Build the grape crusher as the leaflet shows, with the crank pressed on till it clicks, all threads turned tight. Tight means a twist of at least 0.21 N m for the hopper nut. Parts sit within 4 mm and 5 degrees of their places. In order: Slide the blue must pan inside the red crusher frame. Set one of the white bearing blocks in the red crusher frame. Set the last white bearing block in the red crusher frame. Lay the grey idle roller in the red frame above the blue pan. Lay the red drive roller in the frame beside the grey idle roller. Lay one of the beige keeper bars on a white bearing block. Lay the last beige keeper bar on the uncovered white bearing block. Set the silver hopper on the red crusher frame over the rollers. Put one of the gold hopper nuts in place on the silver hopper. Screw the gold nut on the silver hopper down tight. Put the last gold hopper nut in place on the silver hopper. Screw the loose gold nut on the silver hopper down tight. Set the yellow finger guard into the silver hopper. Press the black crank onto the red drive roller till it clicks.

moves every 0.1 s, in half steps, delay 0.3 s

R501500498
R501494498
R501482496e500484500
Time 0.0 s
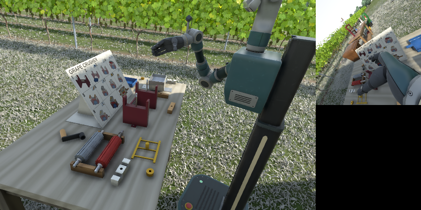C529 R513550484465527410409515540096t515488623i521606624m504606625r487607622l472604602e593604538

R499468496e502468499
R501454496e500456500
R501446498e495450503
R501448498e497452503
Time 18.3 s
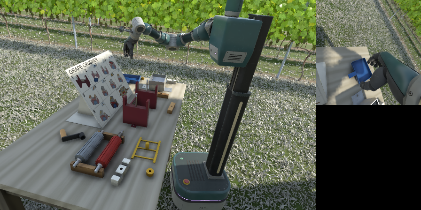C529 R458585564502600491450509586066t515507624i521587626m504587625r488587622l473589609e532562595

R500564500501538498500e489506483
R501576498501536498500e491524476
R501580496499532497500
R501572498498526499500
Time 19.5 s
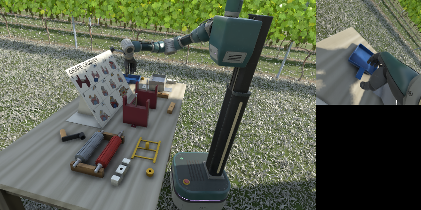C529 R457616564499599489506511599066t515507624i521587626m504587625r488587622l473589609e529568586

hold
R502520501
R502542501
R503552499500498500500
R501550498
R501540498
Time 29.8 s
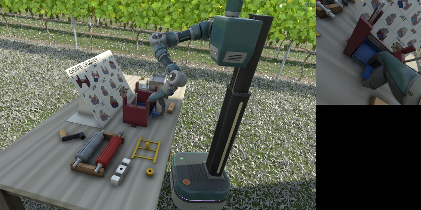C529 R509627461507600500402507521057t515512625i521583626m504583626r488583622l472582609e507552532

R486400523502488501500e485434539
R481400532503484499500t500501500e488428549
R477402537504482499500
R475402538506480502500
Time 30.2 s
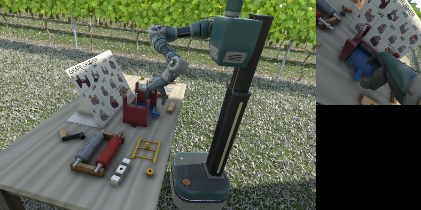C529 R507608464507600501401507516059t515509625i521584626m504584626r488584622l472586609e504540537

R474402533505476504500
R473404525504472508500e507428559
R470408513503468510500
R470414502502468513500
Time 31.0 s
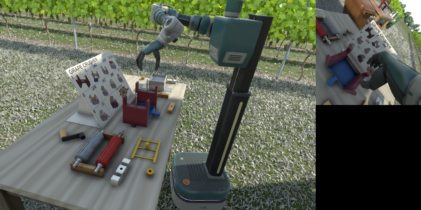C529 R495569474496600506402497478059t515510625i521584626m504584626r488584622l472586609e505514558

R494480492
R499494496499498502500
hold
hold
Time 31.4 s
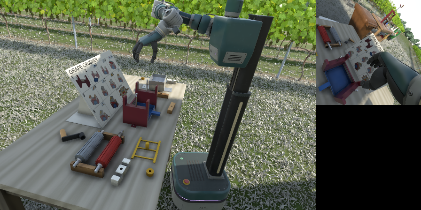C529 R491562472488599506407491466059t515510625i521584626m504584626r488584622l472586609e507511561

hold
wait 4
B499499497
B495496487
B488491472
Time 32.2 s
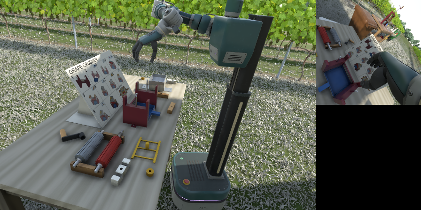C529 R491562472488599505407490466059t515510625i521584626m504584626r488584622l472586609e507511561

B482487457
B477483445
B473480436
B469478430
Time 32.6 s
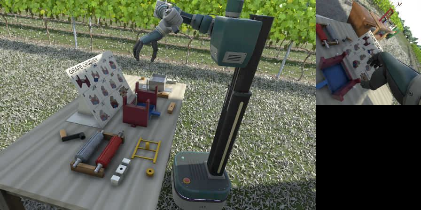C529 R493562483488599507404491473059t515510625i521584626m504584626r488584622l472586609e515511571

B468478426
B468478425
B469479427
B471481433
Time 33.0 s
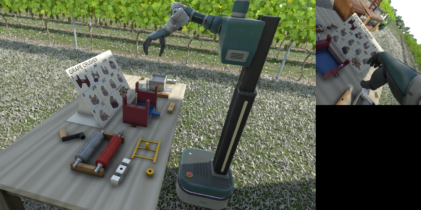C529 R505562516490599508401490493059t515510625i521584626m504584626r488584622l472586609e544511597

B475483441
B480486452
B485489464
B491493479
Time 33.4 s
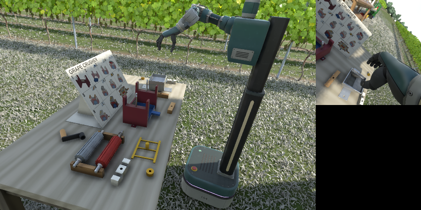C529 R522562544492599510401490513059t515510625i521584626m504584626r488584622l472586609e577511615

B497497492
hold
hold
R503500497
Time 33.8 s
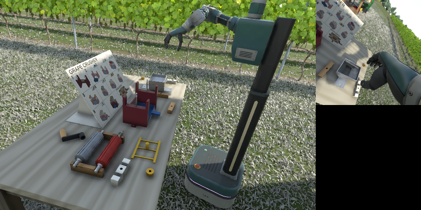C529 R530562553492599511402490520059t515510625i521584626m504584626r488584622l472586609e590511620

hold
hold
hold
hold
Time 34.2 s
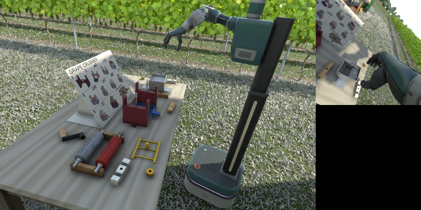C529 R530562553492599511402490520059t515510625i521584626m504584626r488584622l472586609e589511620

R493490495503490503500t500501500i500501500m500499500r500499500l500498500
R487480495506480507500t500505500i500497500m500495500r500495500l500494500
R483472496508474508500m500495500
R478470495508470508500t500504500m500494500r500495500l500496500
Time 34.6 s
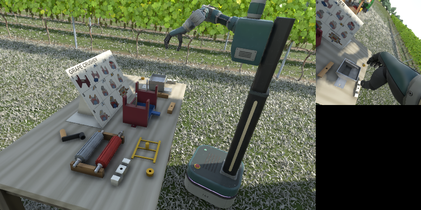C529 R529562553491599511402489517058t515511625i521584626m504583626r488584622l472586609e590511621

R477470497509466510500t500503500i500496500r500496500l500498500
R482474502510464510500i500499500m500499500
R490484510510464508500t501512498i500493499m500497499
R496494517511466504500t500503499i500497499m500499499e535500527
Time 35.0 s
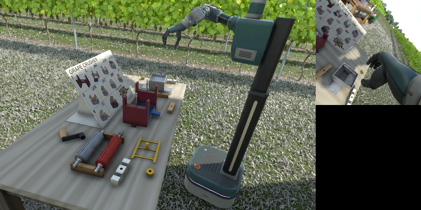C529 R524556552482597514402483495048t515516625i521580626m504577626r488578622l472579609e593509623

R503504522513466501500t500498500m501500500e537502528
R508510525515466501500m500501500e539502528
R513516528514466499500e542508530
R515520531514466497500
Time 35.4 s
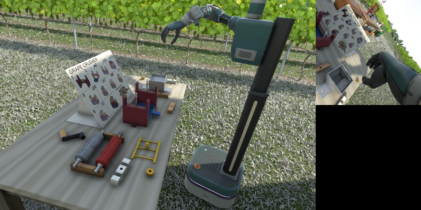C529 R523554556475595517407481468040t515520624i521576625m504575625r488577622l472579609e600509628

R518524533516466496500
R518526533516466496500
R518526533516466496500
R518526533515466495500
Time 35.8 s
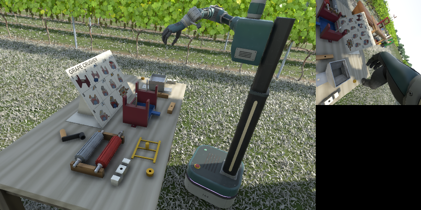C529 R526558564472594521418488444044t515517624i521576625m504576625r488577622l472579609e608511634

R518526533517466494500
R518524533518466496500e530504514
R518526535516466496500e529504512
R518526533516466496500
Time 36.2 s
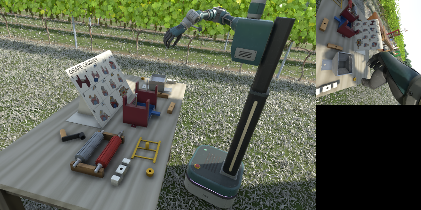C529 R529563571469592524434498425044t515517624i521576625m504576625r488577622l472579609e616512638

R518528535516466496500
R518532533516464496500
R520544532516464496500
R520556532512464499500
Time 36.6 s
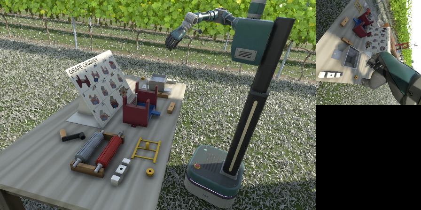C529 R532569579465590526455509411044t515517624i521576625m504576625r488577622l472579609e621514640

R520578526506468501500e521542510
R517596521500472502500e521550510
R512606509495478503500e513558505
R511606502491486504500e511566502
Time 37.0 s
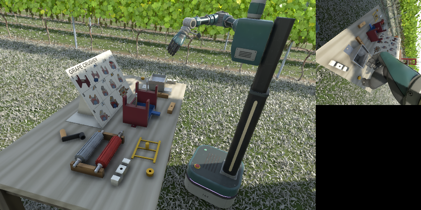C529 R536581586460588524479516404044t515517624i521576625m504576625r488577622l472579609e626521642

R507598494487494505500e510564500
R504586491487498507500e505554497
R504572491489498505500
R504558491491498504500
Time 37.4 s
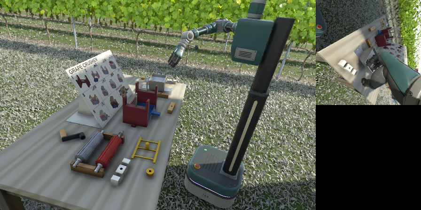C529 R538603587455588513490509401044t515517624i521576625m504576625r488577622l472579609e628534643

R503544493493498504500
R503530495
R501514496498500500500
hold
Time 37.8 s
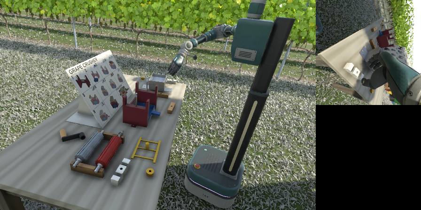C529 R538617586452588506491501400044t515517624i521576625m504576625r488577622l472579609e629543642

R502500498
hold
hold
hold
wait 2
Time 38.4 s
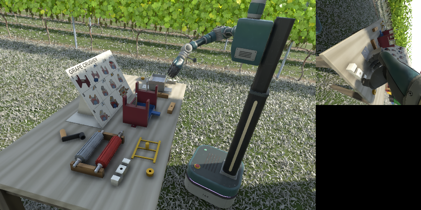C529 R539619586452588505491500400044t515517624i521576625m504576625r488577622l472579609e629544642

R500496498
hold
R499498496
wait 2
R498520498500498500500
R493540497500496500500
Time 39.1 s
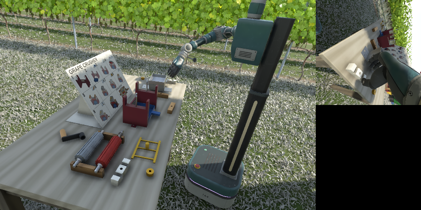C529 R538618586452588505491500400044t515517624i521576625m504576625r488577622l472579609e629544642

R491550498
R491546498500498500500e487528489
R493536497e488520491
R497526497
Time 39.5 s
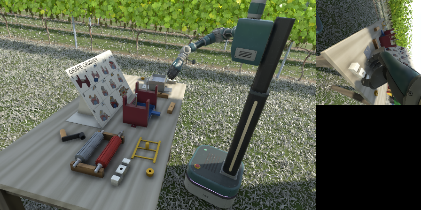C529 R537625586452588504493500400044t515517624i521576625m504576625r488577622l472579609e627549640

R500514498
hold
hold
hold
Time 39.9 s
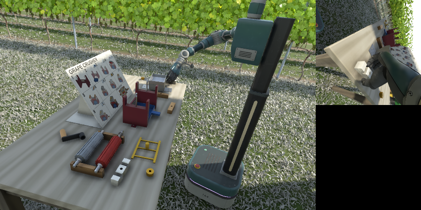C529 R536631586452588503493500400044t515517624i521576625m504576625r488577622l472579609e625552638

Rt500506500i500495500m500495500r500494499l500494500
Rt500511500i500490500m500489500r500488499l500488500
R502500498t500512500i500489500m500489500r500487500l500488500
Rt500511500i500489500m500489500r500489500l500489500
Rt500501500i501500500m501500500r500496500l500496500
Rt501509497i500498499m500500499
